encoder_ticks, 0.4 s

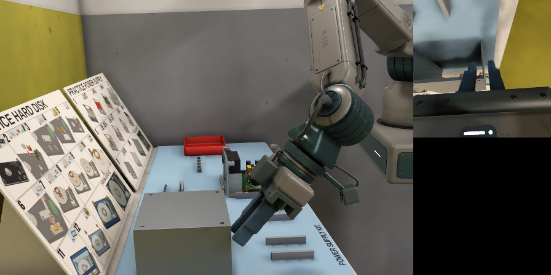R joints -41 57 32 90 -92 52 -63, 462 531 84, 63 11 -77, -17 99 0, 19. Torso joints 548. Base. Camera 422 1097 369, 15 -96 -24, -99 -14 -3
1578,2691,2417,3071,996,2638,1334,19,548,0,0,2048

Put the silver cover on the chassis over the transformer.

1582,2721,2410,3043,980,2628,1329,19,547,0,0,2048
